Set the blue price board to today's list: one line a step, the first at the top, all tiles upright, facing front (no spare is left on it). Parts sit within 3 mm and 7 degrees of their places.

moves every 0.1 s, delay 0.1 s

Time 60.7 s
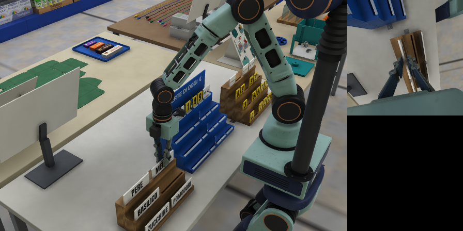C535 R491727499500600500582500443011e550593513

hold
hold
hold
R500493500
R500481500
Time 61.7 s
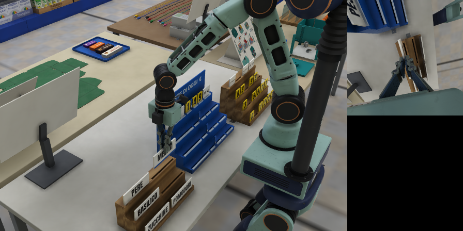C535 R495715507500600500582500443003e563587515

R518492545
R519495548
R520498548
R518502546
R517505543
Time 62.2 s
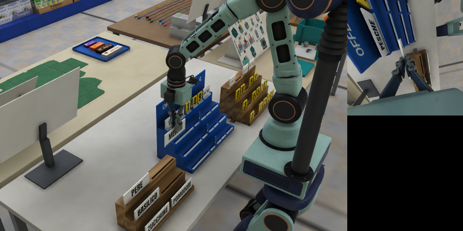C535 R504712530500600499582500443003e570585518

R515508538
R512511531
R509515522
R504519510
R500518502
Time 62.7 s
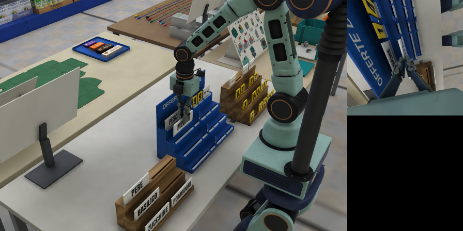C535 R511718549500600499582500443003e568587525

R499511499
R500505499
hold
hold
hold
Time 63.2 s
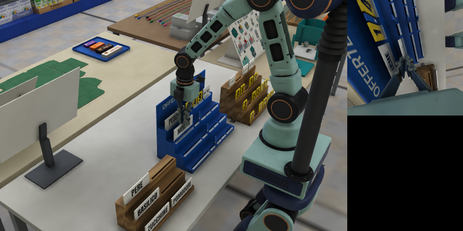C535 R511723549500600500582500443003e567588526

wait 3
R500501500
R500503500
R501505500
R501506500
R500506500
R500505500
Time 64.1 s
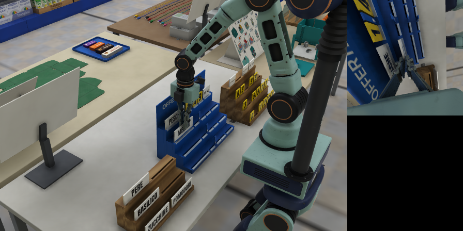C535 R511725548500600500582500443003e565589527

R500504500
R500504500
R500503500500500500510
R500501500500500500508
hold
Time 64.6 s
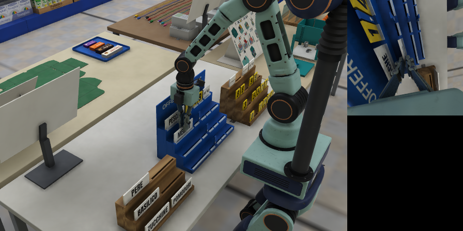C535 R511727548500600500582500443016e564589528

hold
hold
hold
hold
R500487500
R501475501
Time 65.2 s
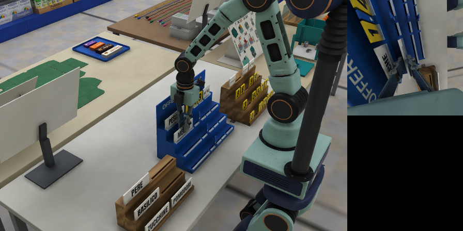C535 R511726548500600500582500443014e565589527

R509476506
R517483512
R525489519
R530493523
R535497527
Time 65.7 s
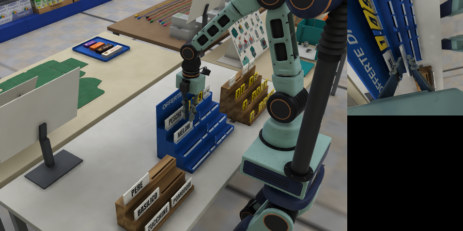C535 R520716555500600500582500443014e576585523

R540499530500500500505
R543502532
R543503533
R543505533
R543506533
